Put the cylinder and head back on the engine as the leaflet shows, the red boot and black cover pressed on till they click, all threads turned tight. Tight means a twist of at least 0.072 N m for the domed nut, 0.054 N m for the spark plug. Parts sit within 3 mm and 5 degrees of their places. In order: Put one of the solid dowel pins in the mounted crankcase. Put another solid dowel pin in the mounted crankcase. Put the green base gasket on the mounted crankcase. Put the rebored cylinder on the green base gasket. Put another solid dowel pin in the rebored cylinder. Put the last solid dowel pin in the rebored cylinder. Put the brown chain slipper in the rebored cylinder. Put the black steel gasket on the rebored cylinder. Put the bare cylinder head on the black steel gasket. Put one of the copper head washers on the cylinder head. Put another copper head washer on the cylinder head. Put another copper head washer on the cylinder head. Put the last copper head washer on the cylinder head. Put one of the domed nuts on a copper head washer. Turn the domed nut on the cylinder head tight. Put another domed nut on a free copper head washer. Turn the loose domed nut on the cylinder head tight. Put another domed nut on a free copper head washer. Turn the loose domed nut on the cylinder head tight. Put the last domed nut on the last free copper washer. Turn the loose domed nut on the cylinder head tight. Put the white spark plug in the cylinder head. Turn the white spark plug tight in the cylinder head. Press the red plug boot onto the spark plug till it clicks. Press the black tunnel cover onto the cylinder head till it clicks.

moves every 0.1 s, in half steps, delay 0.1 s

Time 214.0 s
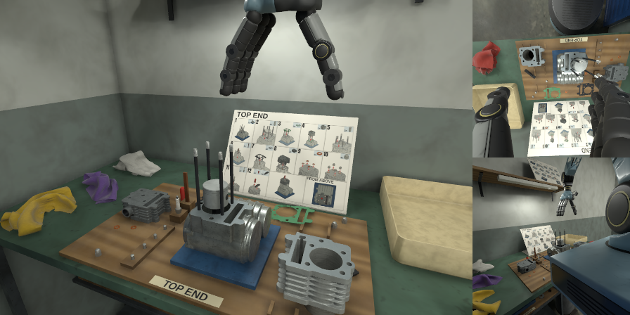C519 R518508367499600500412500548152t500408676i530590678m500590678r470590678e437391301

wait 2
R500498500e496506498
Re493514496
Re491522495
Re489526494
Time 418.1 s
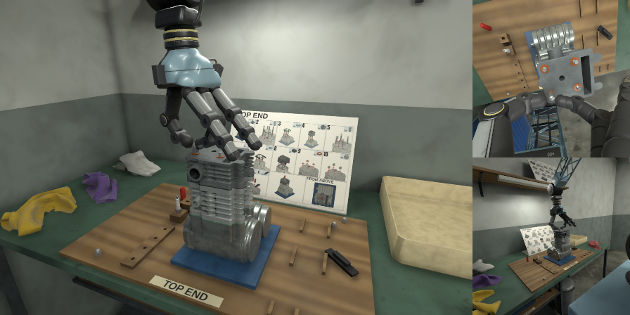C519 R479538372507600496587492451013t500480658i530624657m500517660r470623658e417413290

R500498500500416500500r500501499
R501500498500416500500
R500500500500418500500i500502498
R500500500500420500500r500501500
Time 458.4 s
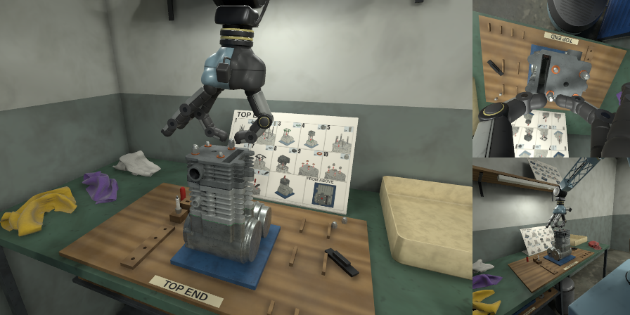C519 R496536379492600501401492508014t500480658i530625657m500517660r470625657e457426280

R501500498500462500500
hold
hold
hold
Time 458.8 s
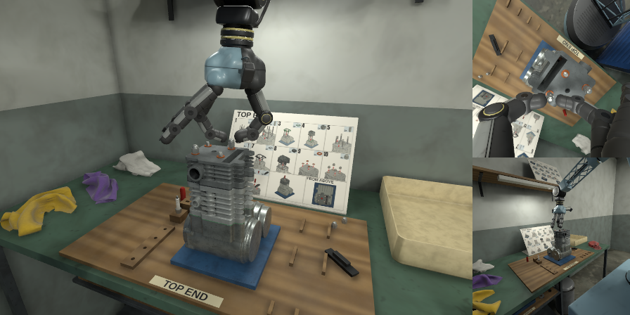C519 R496536378492600499402492483014t500480658i530625657m500517660r470625657e459428280

hold
R499500502t500502500m500498500
Rt500505500m500495500
hold
R500500500501508498500t500504500m500495500
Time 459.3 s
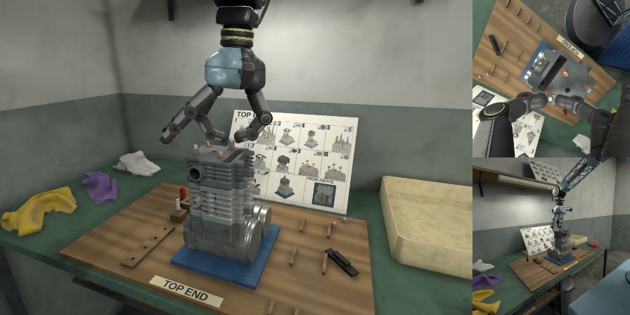C519 R496537379492600499402492483008t500483658i530625657m500515660r470625657e459428280

R500500500500538500500t500499500m500495500
R497500501500572500500t500499500m500499500e474484506
R499500502500590500500t500502498i500498502m500496498r500498502
R500500500500594500500t500505497i500493506m500494496r500494505
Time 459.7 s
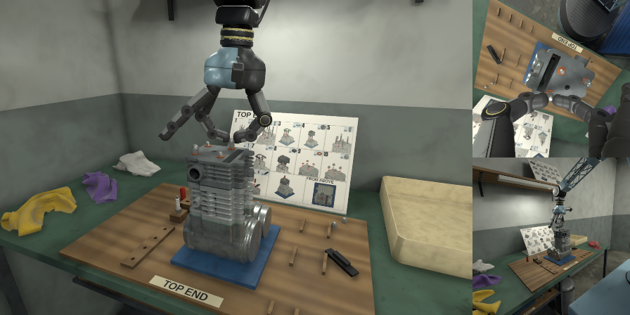C519 R496537379492600501402492517006t500482659i530625657m500512660r470625657e454425281

R500500500500592500500t500507496i500493506m500491495r500493506
R500500500502592501500i500492506r500493506
R500500500502594501500i500492506r500492506
R500500500502594501500i500492506r500492506
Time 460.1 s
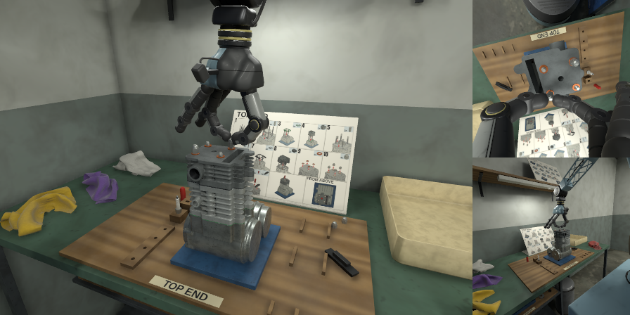C519 R496537379495600506433492574006t500483658i530616664m500512660r470618663e445421284

R498500499500590500500i500492505r500492506
R498500499500588500500i500492505r500492505
R498500499500588500500i500492505
R498500499500588500500i500492505r500497502
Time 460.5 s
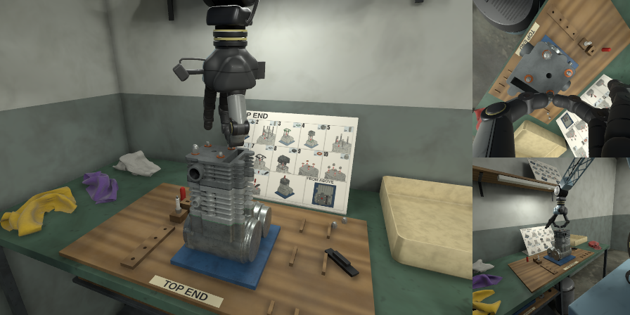C519 R496537379500600508492492599006t500483658i530607670m500512660r470607671e437418287

R498500499500588500500i500492504r500496502e479494509
R498500499502586501500
R498500499502584501500i500496502m500490494r500497501
R498500499500584500500i500496502r500497502
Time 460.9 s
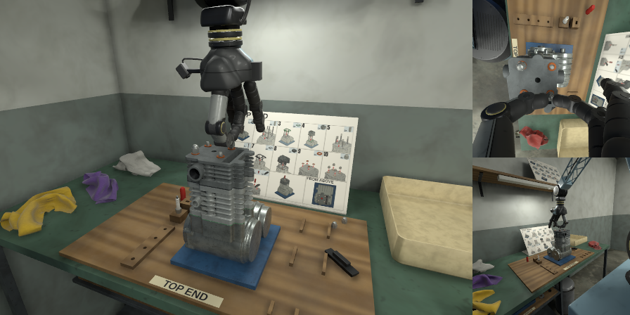C519 R497537379504600507551492586006t500483658i530598675m500512660r470602673e433417289

R498500499500584500500r500496502
R498500499500584500500
R497500501500584500500
R497500501499586502500
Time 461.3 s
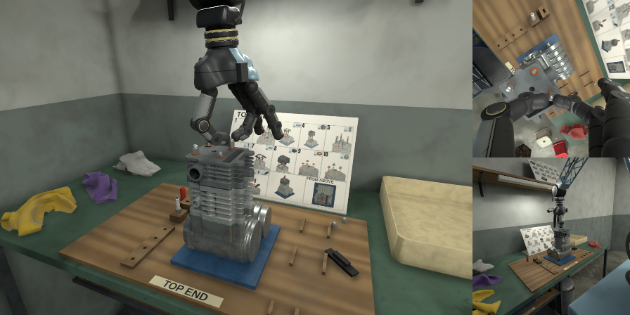C519 R497537379508600504591492542006t500483658i530595676m500512660r470598675e430417293

R497500501502586501500r500498501
R497502501502584501500
R498502499500584500500
R497502501499586502500e502506517
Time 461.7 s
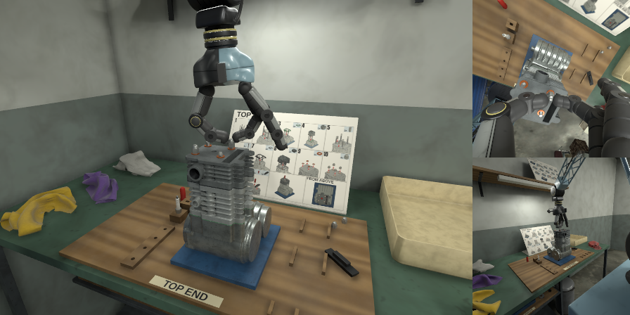C519 R497537379508600500598492482006t500484658i530595677m500513660r470597676e428417297

R497502501499588502500
R498502499500588500500
R497502501500590500500
R497502501500592500500
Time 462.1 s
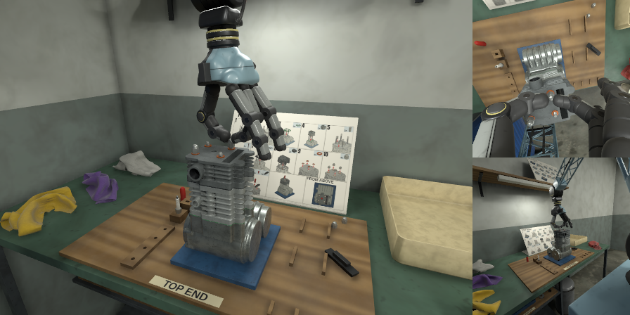C519 R497537379506600495569492428006t500484658i530595677m500513660r470596676e428418301

R497502501499594502500
R497502501500594500500
R498502499500594500500
R498502499502592501500e503504511
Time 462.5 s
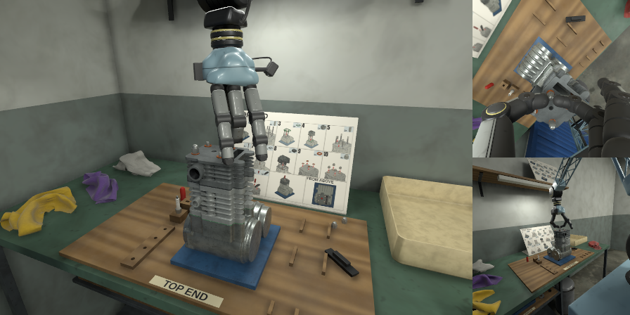C519 R497537379501600493510492401005t500484658i530595677m500513660r470596676e427419304

R497502501501592503500t500505497m500490495
R497502501499568502500t500502499m500495498
R497502501500534500500t500501500m500501500
R497502501500506500500t500499500
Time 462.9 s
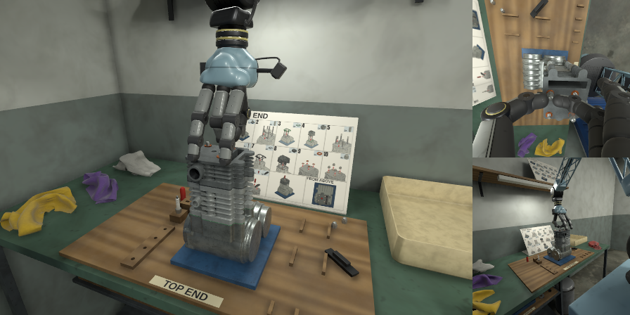C519 R496537379497600493456492410006t500483658i530595677m500512660r470596676e428419306

R498502499500490500500m500502500
R500502500498462499500t500498500
R500500500498432499500t500497500m500503501
R500500500500412500500t500498500m500505501
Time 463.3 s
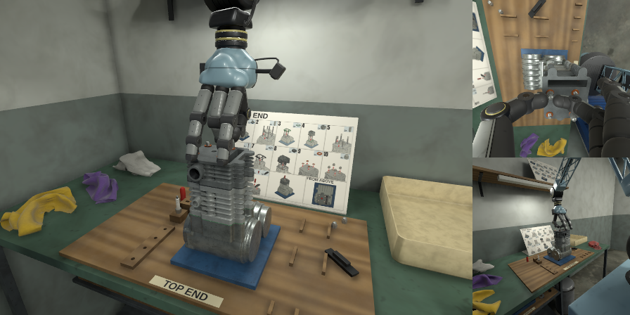C519 R496537379498600492471492405008t500482658i530595677m500513660r470596676e428419305

R500500500500408500500i500511494r500511494
R500498500500408500500i500517491m500502500r500517490
R500500500500408500500i500517490r500520487e506496481
R500500500500406500500i500516489r500515489
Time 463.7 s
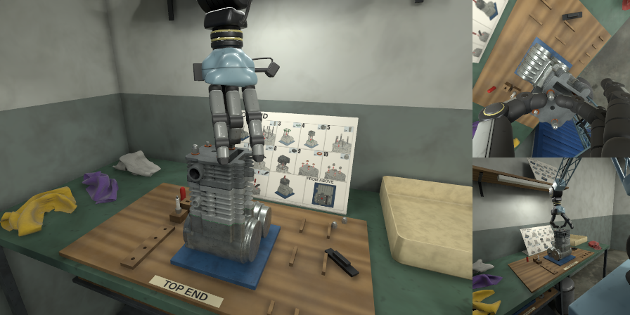C519 R496537379503600493535492407013t500481658i530607670m500517660r470608669e428419302

R501500498501406498500i500513490r500512491
R500498500501408498500i500511491r500508494
R497500501498412499500r500505496
R500500500498412499500i500504497
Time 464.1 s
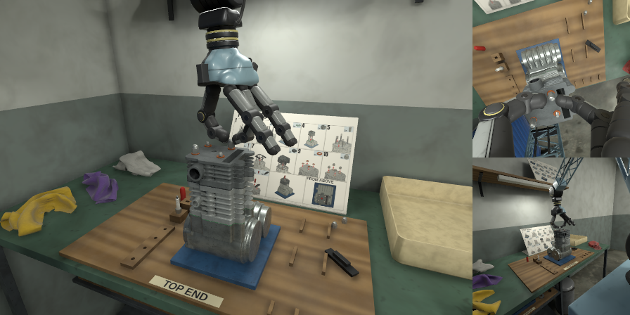C519 R496537379507600496585492448014t500480658i530622659m500517660r470624658e428418299

R500500500500412500500
R501498498500414500500e509496475
R501500498500416500500
R501500498500416500500
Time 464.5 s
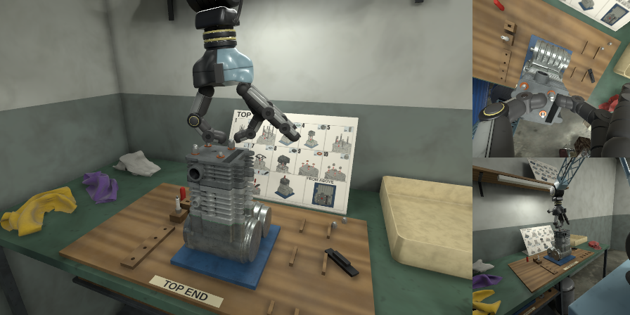C519 R496537379508600501599492507014t500480658i530625657m500517660r470624657e430417294

R498500499500416500500
R500498500500416500500
R500500500500416500500
R500500500500416500500
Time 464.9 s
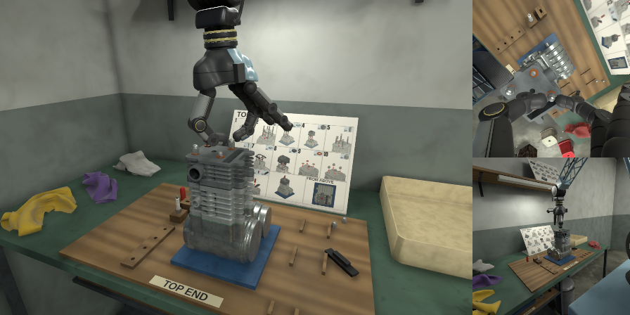C519 R496537379506600505578492562014t500480658i530625657m500517660r470624657e432417291

R501500498500416500500
R501500498500416500500e526506482
R501500498500414500500
R500500500500414500500
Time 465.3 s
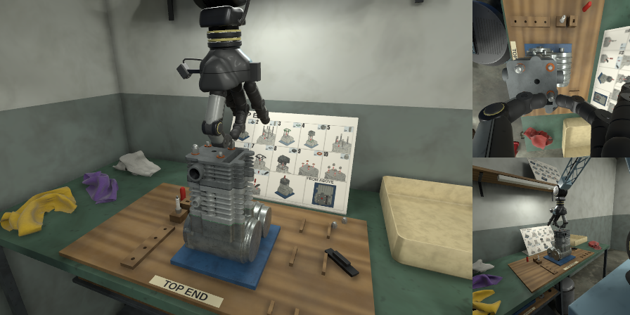C519 R496537379502600508529492595014t500480658i530625657m500517660r470624657e436418288

R500500500498412499500
R502500501498412499500
R502500501500412500500
R500500500500410500500e539514483
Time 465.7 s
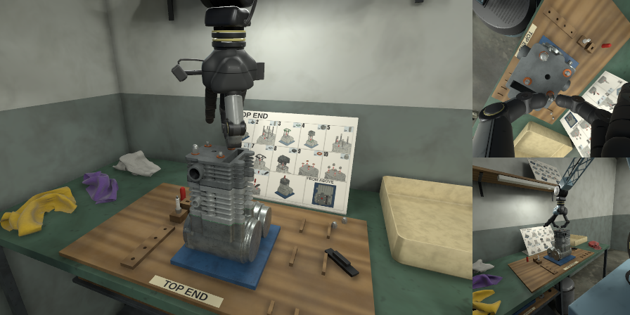C519 R496537379498600507468492594014t500480658i530625657m500517660r470624657e442420285

R498502499500408500500
R503500499500408500500
R503500499500408500500
R500500500498408499500
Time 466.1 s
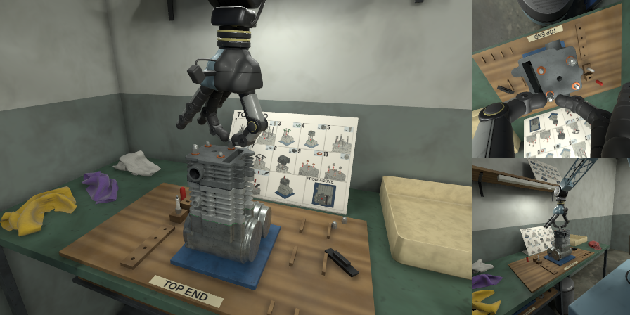C519 R496537379494600505417492555014t500480658i530625657m500517660r470624657e450423282

R500500500498408499500
R500500500498408499500e543524487
R500500500500428500500
R500502500500462500500
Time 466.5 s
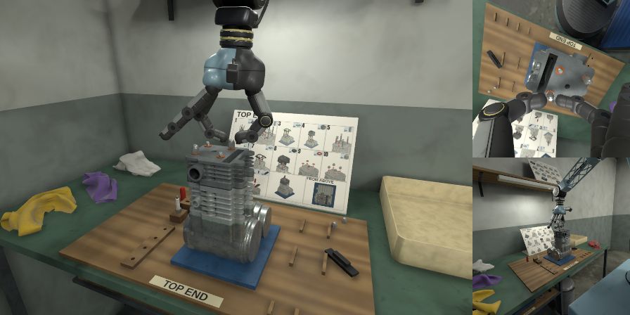C519 R496537379493600500401493493014t500480658i530625657m500517660r470624657e458427280

hold
hold
hold
R500498500t500504500m500496500
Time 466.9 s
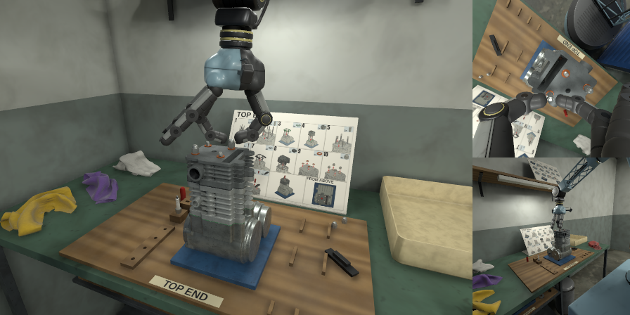C519 R496537379493600499402493484014t500480658i530625657m500517660r470624657e459428280

Rt500505500m500495500
R500498500t500505500m500495500
R500500500500506500500t500499500m500495500
R498500499499538502500m500495500
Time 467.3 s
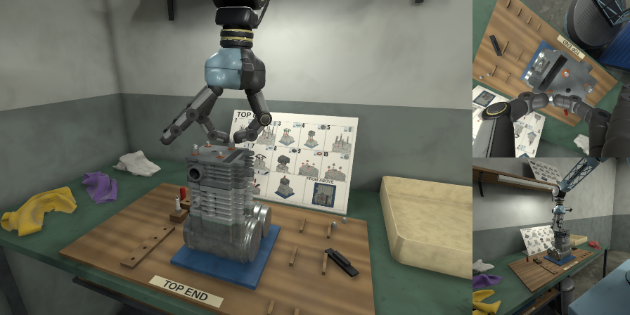C519 R496537379493600499401492485006t500483659i530625657m500513660r470624657e459428280

R498500499501572503500t500501499m500498499
R500500500500590500500t500505497i500497502m500496497r500498502
R503500499500592500500t500507496i500493506m500492494r500493506
R500500500500592500500i500493506m500490494r500490508
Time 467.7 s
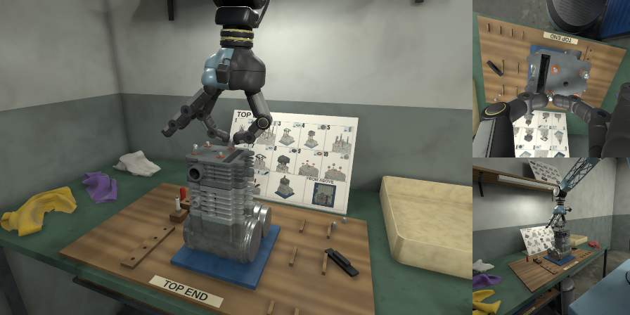C519 R496537379493600503409492541006t500483658i530622660m500512660r470622659e451424282

R500500500500594500500t500507496i500492506r500491507
R500500500500594500500t500507497i500492506r500492506
R500500500500592500500i500492506r500492505
R500500500502590501500i500492505r500492505e468486508
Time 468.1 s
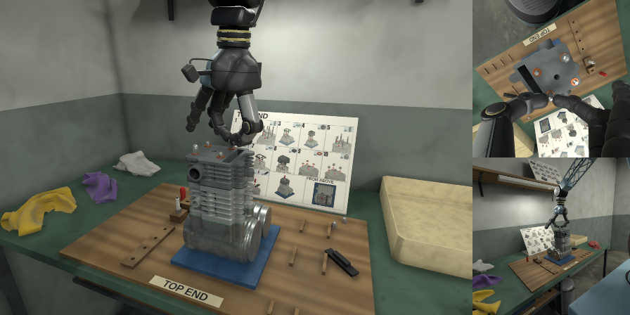C519 R496537379496600507454492588006t500483658i530612667m500512660r470611668e443420285

R500500500500590500500i500492505r500492505
R500500500500590500500i500493504r500492505
R500500500500588500500i500493504r500493504
R500500500500586500500
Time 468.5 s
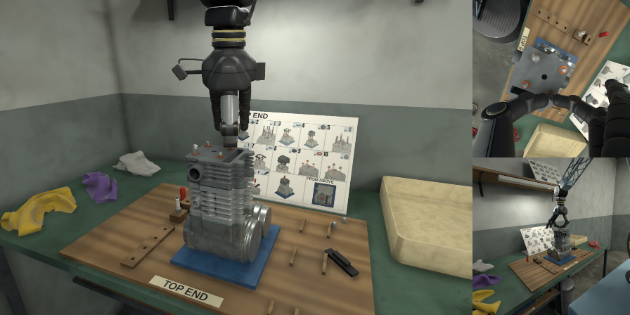C519 R496537379501600508516492598006t500484658i530603672m500513661r470602674e437418288

R500500500500586500500i500495503
R500500500500586500500i500496502r500498501
R500500500502584501500
R500502500502584501500
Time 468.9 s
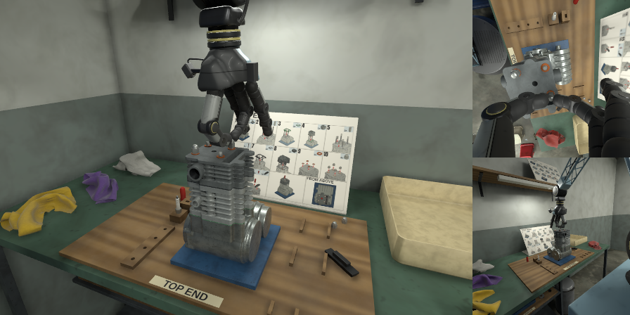C519 R496537379505600506569492572006t500484659i530598675m500513661r470599675e432417291

R498502499500584500500e490500510
R498502499500584500500
R498502499500584500500i500499500r500499500
R498502499500586500500
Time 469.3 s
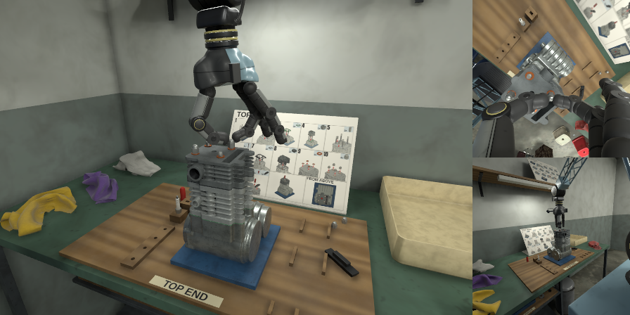C519 R497537379508600502598492520006t500484658i530597676m500513661r470598675e430417294

R498502499500586500500i500498500r500498500
R498502499500584500500r500497501
R498502499499584502500
R498502499499588502500
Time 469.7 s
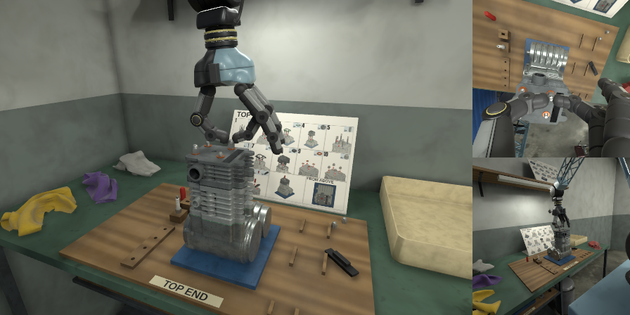C519 R497537379507600497592492461006t500484658i530595676m500513661r470595676e429417298

R498502499500590500500
R496502498500592500500e501504514
R496502498500592500500
R498502499499594502500
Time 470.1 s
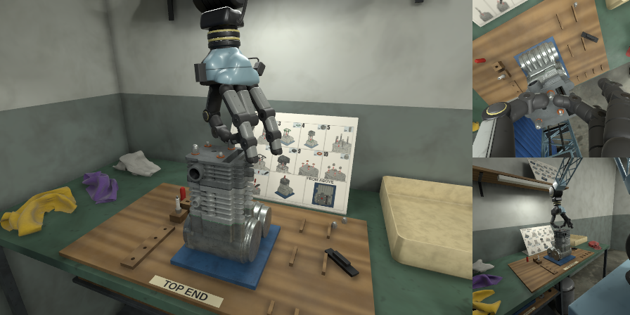C519 R497537379504600494549492413005t500484658i530595676m500513660r470595676e428418302

R498502499499594502500
R498502499500594500500
R498502499500592500500
R498502499500592500500t500505497m500490495
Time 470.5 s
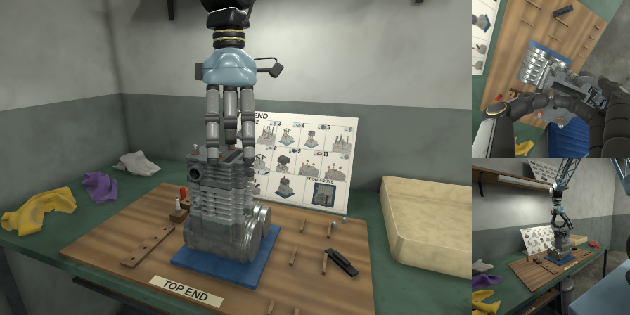C519 R497537379499600492485492401005t500484659i530595676m500512660r470595676e428419305

R498502499500568500500t500502499m500495498
R497502501500534500500t500499500m500501500
R497502501499504502500
R498502499499490502500t500499500m500502500
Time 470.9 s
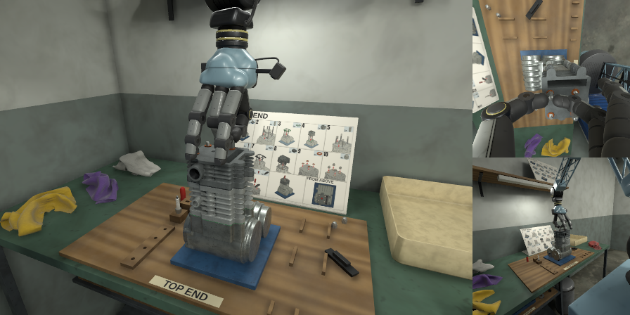C519 R496537379496600493455492411006t500483659i530595676m500512660r470595676e427420307

R500502500500464500500t500499500
R500500500500434500500t500497500i500502499m500504501r500502499e508498486
R500500500500412500500m500506501
R501500498500406500500i500505498r500505498
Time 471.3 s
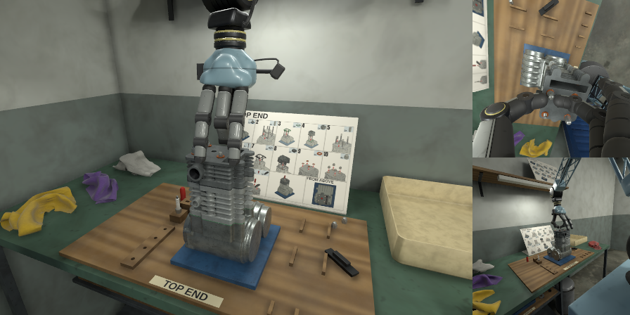C519 R496537379499600492494492401011t500481659i530596675m500516660r470596676e429419305

R500500500501406498500i500514493m500502500r500515492
R499498502501408498500i500517490r500520488
R500500500500408500500t500500499i500516490m500499500r500518488
R500500500500408500500i500514490r500514489
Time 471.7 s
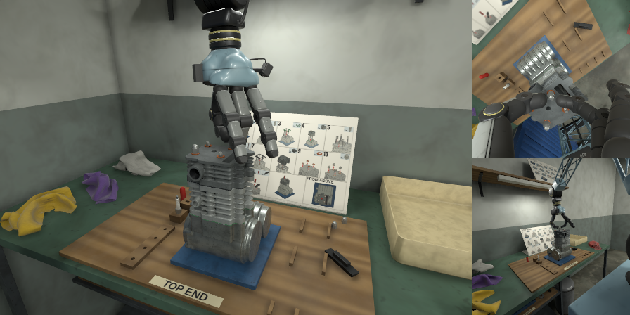C519 R496537379504600494557492418014t500480658i530612666m500518661r470614665e428418302

R498500499500408500500i500511492r500510493
R498498499500410500500i500508494r500506495
R500500500500412500500e506496476
R502500501501412498500r500502499
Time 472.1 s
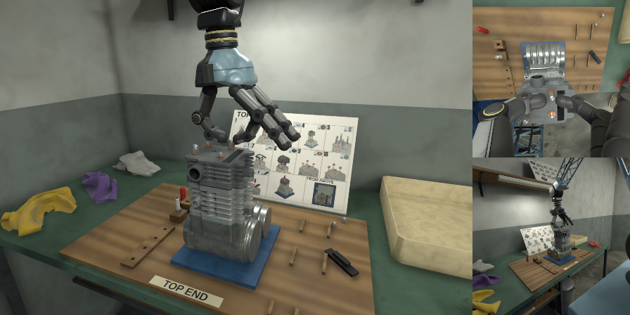C519 R496537379507600498595492469014t500480658i530624657m500517660r470623658e429417298

R501500498500414500500
R498498499500416500500i500501499
R500500500500416500500
R501500498500416500500
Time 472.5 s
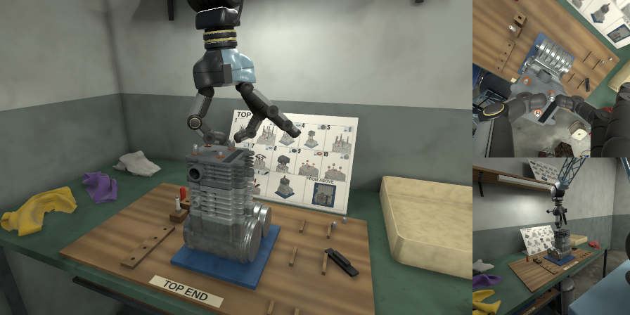C519 R496537379507600502595492529014t500480657i530623658m500517660r470625657e430417294

R501500498500416500500
R500500500500416500500
R500500500500416500500e520502479
R500500500500416500500i500502498
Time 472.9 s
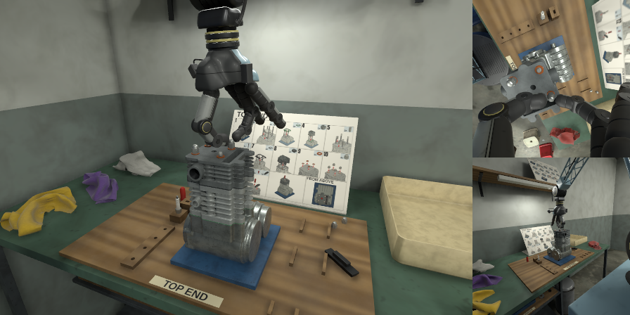C519 R496537379505600506562492578014t500480657i530623658m500517660r470625657e433417290

R501500498500416500500
R500500500500414500500
R500500500500414500500
R503500499500412500500
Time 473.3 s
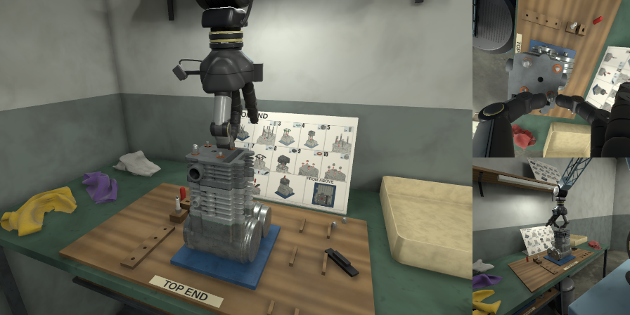C519 R496537379501600508506492599014t500480657i530623659m500517660r470625657e437418287

R501500498500412500500
R500500500500412500500e536512483
R500500500500410500500
R501500498500408500500
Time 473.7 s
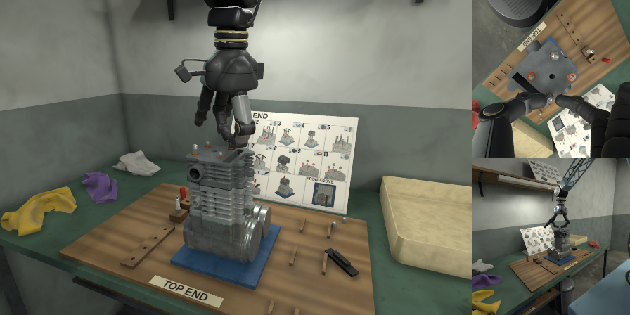C519 R496537379496600507446492584014t500480657i530623659m500517660r470625657e444420284

R503500499500408500500
R500500500500408500500
R500502500500408500500e544522485
R500502500500408500500
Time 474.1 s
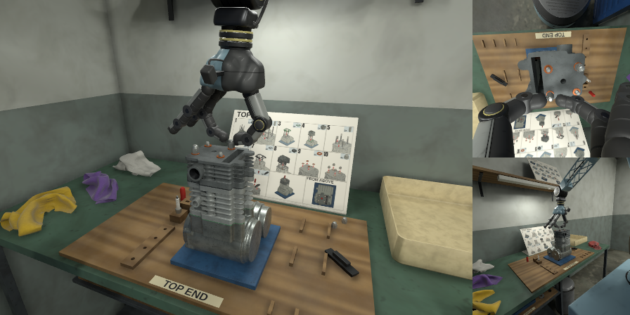C519 R496537379492600503406492533014t500480657i530623659m500517660r470625657e452424282

R500500500498408499500
R500500500498428499500
R500500500500462500500
hold
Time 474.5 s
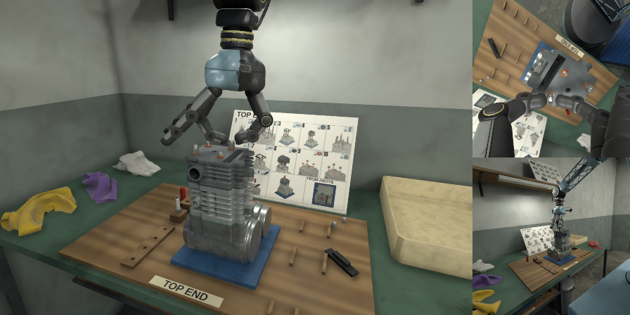C519 R496537379492600499402492484014t500480657i530623659m500517660r470625657e459428280

hold
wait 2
Rt500501500i500502498m500498499
R499498502501500498500t500505500m500494499
Rm500495500
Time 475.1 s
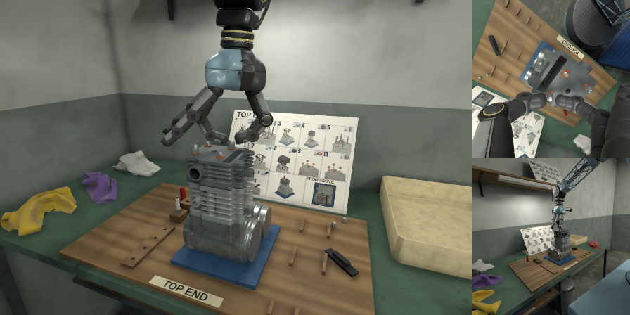C519 R496537379492600499402492484012t500481658i530622659m500516660r470625657e458428280

R500500500500506500500m500495500
R500500500499538502500t500499500m500495500
R500500500500572500500t500500499m500499499
R497500501500590500500t500502498i500501499m500495497r500499501
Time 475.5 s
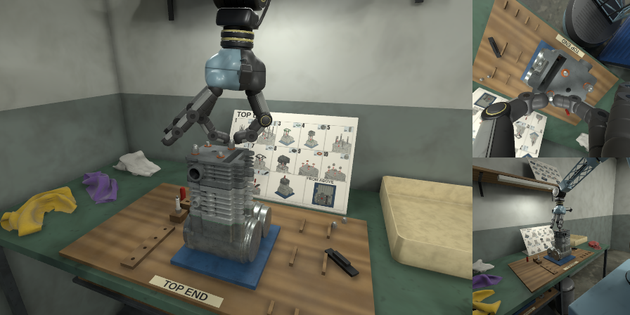C519 R496537379492600500400492501006t500483658i530622659m500512661r470625657e455426281

R500502500500594500500t500505497i500497502m500492495r500495505
R500500500500594500500t500506497i500493505m500491495r500492507e463482509
R500500500500592500500i500492506r500492507
R500500500502592501500t500507497i500495504r500492506
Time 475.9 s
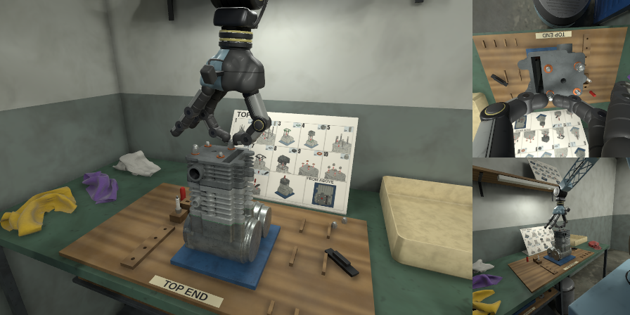C519 R496537379494600505422493562006t500483658i530613667m500512660r470619662e447422284

R498500499502592501500i500498501r500491506
R498500499500592500500r500493505
R500500500500590500500i500500499r500492505
R500500500500588500500i500502498m500490495r500492505
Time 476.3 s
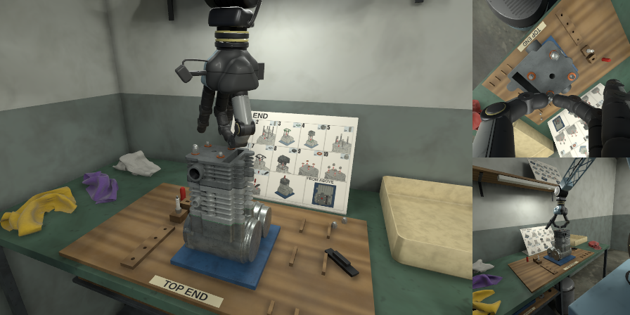C519 R496537379498600507476492597006t500483658i530605672m500512660r470610669e440419287

R500500500500588500500
R498500499500588500500i500505497r500495503
R498500499502586501500
R498500499502584501500
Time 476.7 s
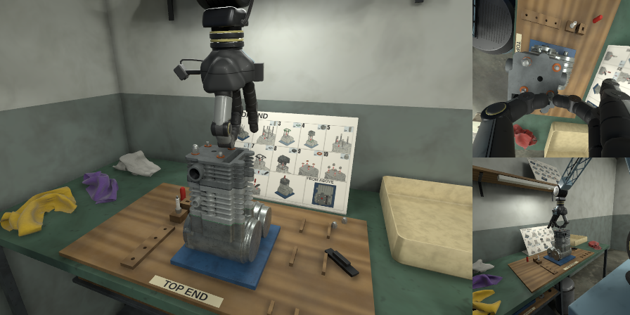C519 R496537379503600507538492592005t500483658i530604673m500512660r470602674e434417290

R498502499500584500500e487498511
R498502499500584500500
R498502499500584500500
R498502499500584500500
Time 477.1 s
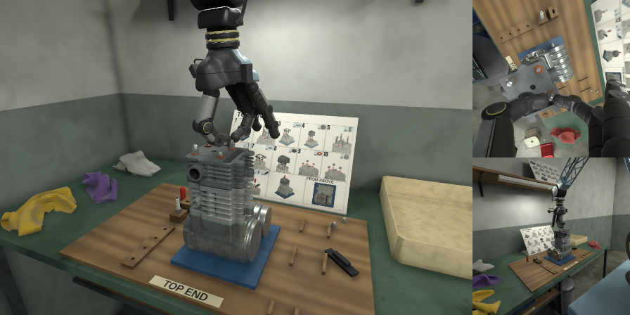C519 R497537379507600505583492555005t500484658i530608670m500512661r470601674e431417292

R498502499500586500500
R498502499500586500500
R498502499500584500500
R498502499500584500500
